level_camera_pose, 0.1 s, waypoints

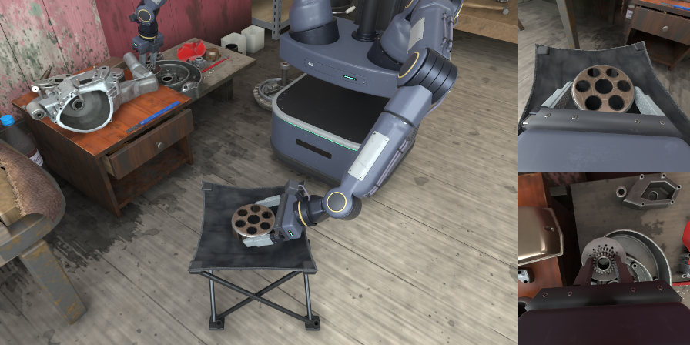R -426 684 1372, -22 96 17, 61 0 79, 39. L -5 716 600, -84 50 18, 22 0 98, 110. Camera 773, 0 68 74, 100 0 0
R393671593478596517561500579039 L499679400416550518522500598110

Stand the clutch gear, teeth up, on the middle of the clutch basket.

R393671593478596517561500580029 L504676397415550519521500598110
